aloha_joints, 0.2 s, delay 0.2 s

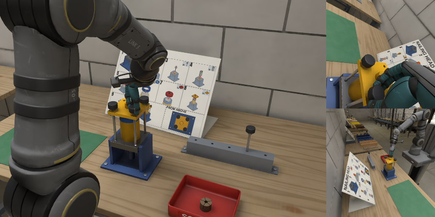R joints 10 4 11 119 41 36 -71, 460 81 220, -1 0 -100, 74 67 -1, 20, tips 11 22 104, 21 55 105, 6 55 105. Torso joints 569. Base. Camera -177 -264 605, 82 33 -47, 38 -92 0
[0.180, 0.068, 0.187, 2.076, 0.722, 0.625, -1.247, 0.25, 0.011, 0.022, 0.104, 0.021, 0.055, 0.105, 0.006, 0.055, 0.105, 0.569, 0.000, 0.000, 0.000]

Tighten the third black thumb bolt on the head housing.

[0.128, -0.041, 0.303, 2.199, -0.017, 0.339, 0.044, 0.07, 0.015, 0.039, 0.099, 0.019, 0.047, 0.103, 0.005, 0.048, 0.102, 0.569, 0.000, 0.000, 0.000]
